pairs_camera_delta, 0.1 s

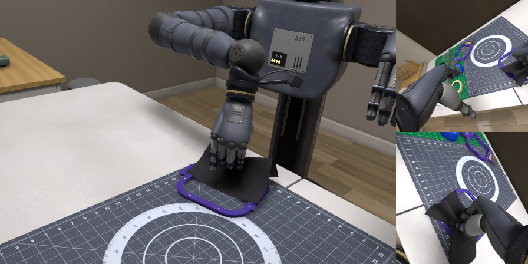R 84 68 740, 0 78 63, -28 60 -75, 0, tips 14 36 125, 21 48 125, 4 47 126, -12 47 121, -28 90 109. L 302 -47 568, -6 89 44, 56 -34 76, 96, tips 15 12 123, 21 -106 124, 4 -106 125, -13 -107 122, -28 -104 102. Camera 1103, 6 -89 -44

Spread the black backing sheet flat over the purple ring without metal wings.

R: position x=-5 y=+14 z=+1 rotation rx=-3.4 ry=-0.6 rz=+0.7 thumb thumb_x=+2 thumb_y=+15 thumb_z=-5 index index_x=-1 index_y=-7 index_z=-3 middle middle_x=+0 middle_y=-4 middle_z=-2 ring ring_x=+0 ring_y=+0 ring_z=+0 little little_x=+0 little_y=+0 little_z=+0 | L: position x=+0 y=+0 z=+0
